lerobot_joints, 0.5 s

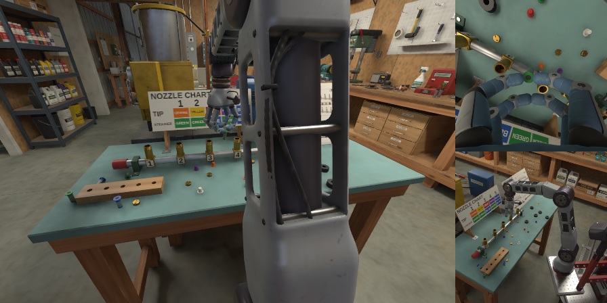R joints 36 14 91 1 75 -121, 739 -298 139, 1 1 -100, 9 100 1, 12, tips 18 -17 131, 18 11 131, -18 7 130, -18 -7 129. Torso joints 225. Base. Head -47 27. Camera 313 123 366, 61 -65 -46, -73 -68 0
{"j1.pos": 35.8, "j2.pos": 13.6, "j3.pos": 91.3, "j4.pos": 0.9, "j5.pos": 74.8, "j6.pos": -121.1, "grip.pos": 10, "thumb_x.pos": 18.4, "thumb_y.pos": -17.5, "thumb_z.pos": 131.3, "index_x.pos": 18.4, "index_y.pos": 11.0, "index_z.pos": 131.0, "middle_x.pos": -18.4, "middle_y.pos": 6.6, "middle_z.pos": 129.5, "ring_x.pos": -18.4, "ring_y.pos": -6.7, "ring_z.pos": 129.4, "t1.pos": 224.6, "forward.pos": 0.0, "left.pos": 0.0, "turn_left.pos": 0.0, "pan.pos": -46.8, "tilt.pos": 27.5}

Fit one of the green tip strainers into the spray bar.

{"j1.pos": 40.6, "j2.pos": 19.3, "j3.pos": 84.4, "j4.pos": 0.3, "j5.pos": 76.3, "j6.pos": -125.8, "grip.pos": 0, "thumb_x.pos": 18.4, "thumb_y.pos": -14.5, "thumb_z.pos": 130.3, "index_x.pos": 18.4, "index_y.pos": 8.0, "index_z.pos": 130.0, "middle_x.pos": -18.4, "middle_y.pos": 7.5, "middle_z.pos": 129.3, "ring_x.pos": -18.4, "ring_y.pos": -7.6, "ring_z.pos": 130.5, "t1.pos": 224.6, "forward.pos": -0.1, "left.pos": -0.1, "turn_left.pos": 0.0, "pan.pos": -46.8, "tilt.pos": 27.5}
